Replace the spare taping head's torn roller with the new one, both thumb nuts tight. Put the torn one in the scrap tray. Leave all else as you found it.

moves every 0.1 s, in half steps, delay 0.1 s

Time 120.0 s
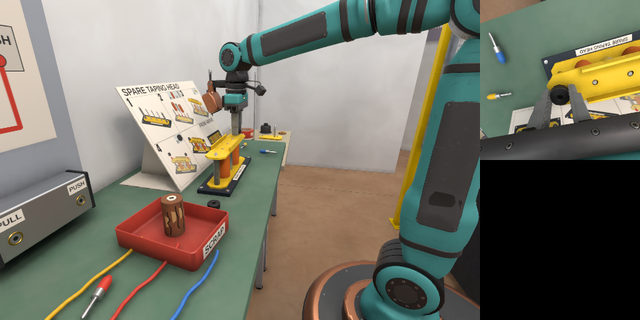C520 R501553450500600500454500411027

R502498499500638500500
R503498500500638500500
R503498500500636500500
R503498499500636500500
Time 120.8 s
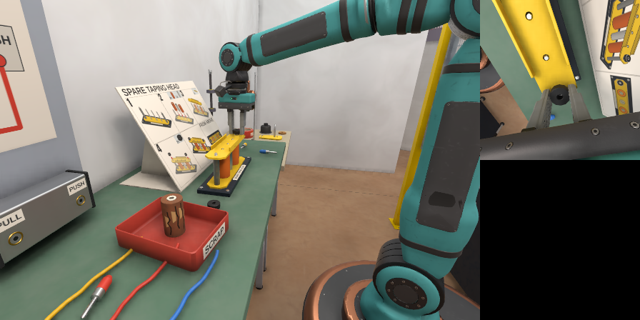C520 R501553451500600500415500552027

R503498498500596500500
R503498497500552500500
R501498498
R501498498500506500500
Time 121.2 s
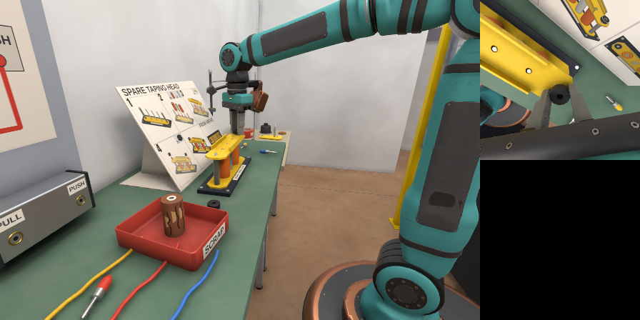C520 R501553451500600500442500581028

hold
R501498498500504500517
hold
hold
hold
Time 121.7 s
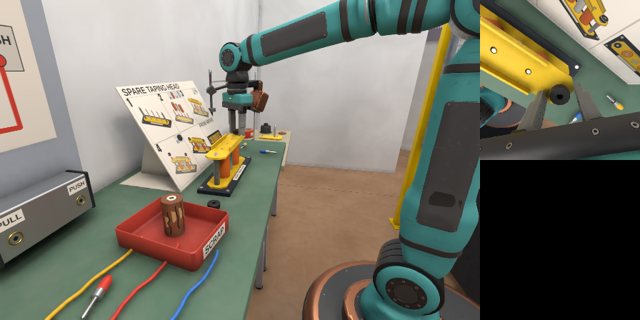C520 R501553451500600500443500582045

R501494498
R501474498500498500500
R502450494500494500500
R499426470500476500500
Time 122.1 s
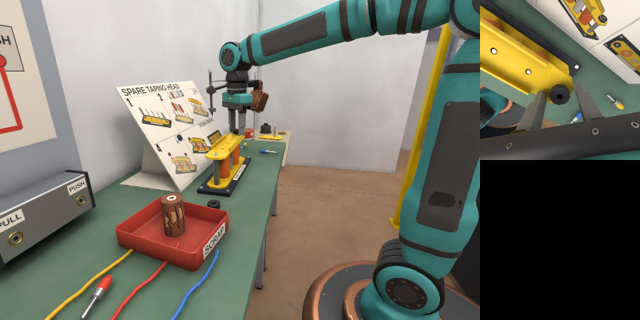C520 R501551451500600500443500582045

R495420441500458500500
R488432406500436500500
R485452383500420500500
R481474369500406500500
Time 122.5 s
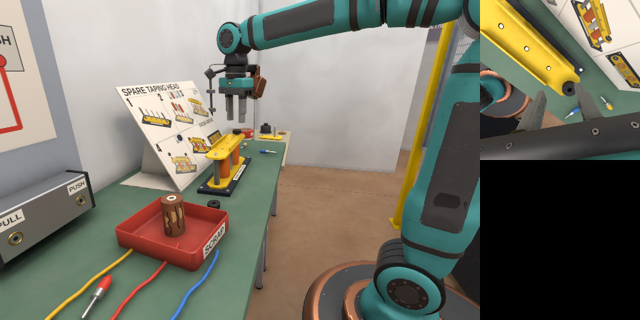C520 R500539440500600500424500564045

R481488363498396501500
R481504363498388501500
R482514362498382501500
R482524365498380500500
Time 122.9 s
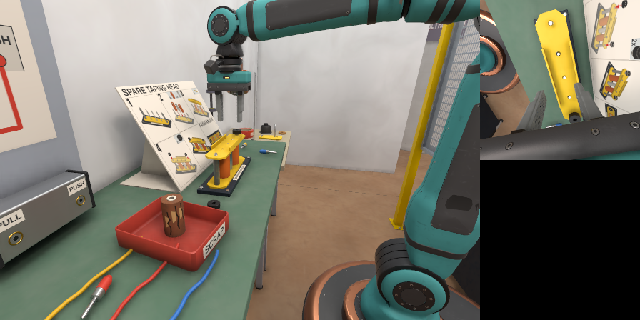C520 R496537417500600501400500507045

R482534366498380500500
R483548370498382502500
R483558375497384501500
R484574385499390502500
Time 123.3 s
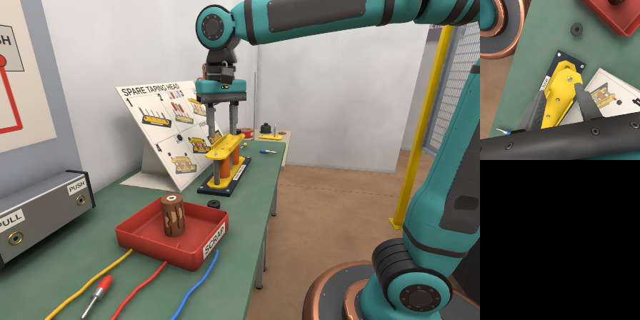C520 R493544394500600501420501440045

R486586396499396501500
R489600416498410501500
R494604437498424501500
R497594460498444501500
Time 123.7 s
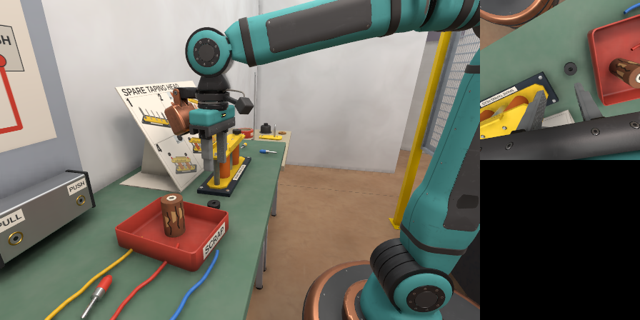C520 R490559377500600501468501405045

R498572480498462501500
R501542494
R500518498498492500500
R502504500
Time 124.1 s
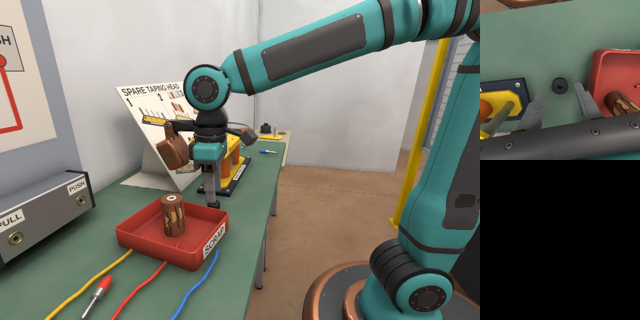C520 R490570373500600500490500401045

hold
hold
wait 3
R502498502
hold
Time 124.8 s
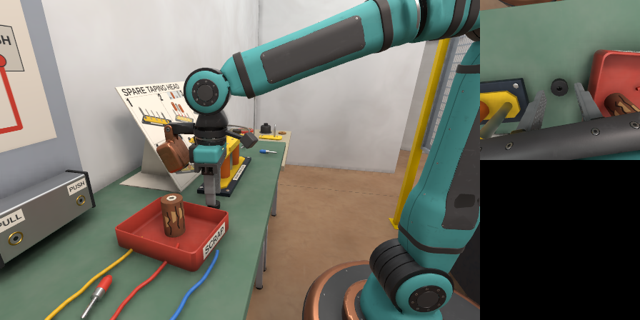C520 R490571373500600500490500400045

hold
hold
R500512500
R500526500
R500536500
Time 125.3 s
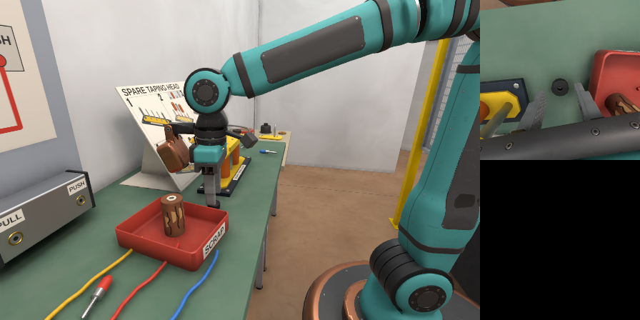C520 R490572374500600500490500400045

R500532500
R502520500
hold
hold
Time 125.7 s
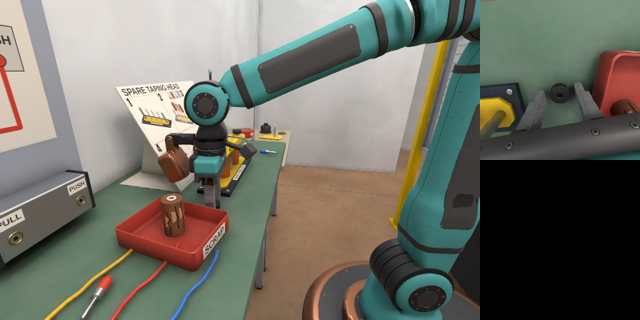C520 R489577374500600500490500400045

hold
R502498500500500500460
R502498500500500500460
R502498500500500500460
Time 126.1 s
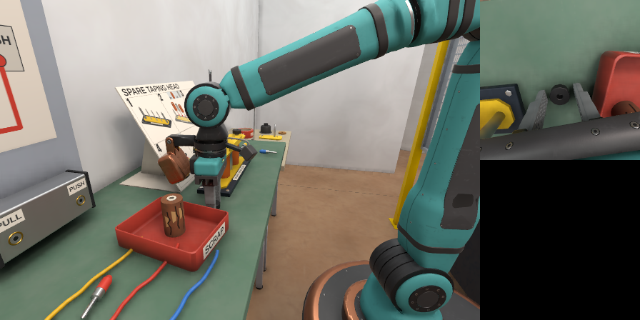C520 R490577374500600500490500400028

R502498500500500502490
R502494500500500502490
R502476500500500500490
R500454502500494500500
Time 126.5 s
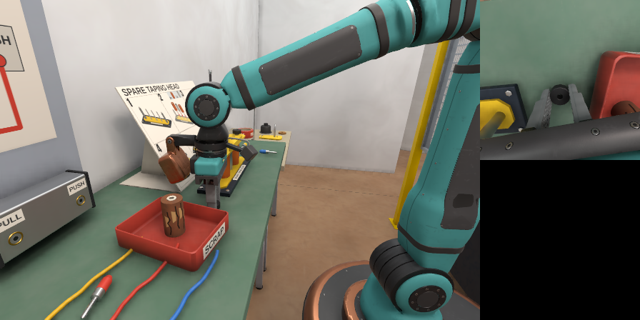C520 R490577374500600500490500400027

R501424506500468500500
R501404512500438500500
R501396520500412500500
R500404530500398500500
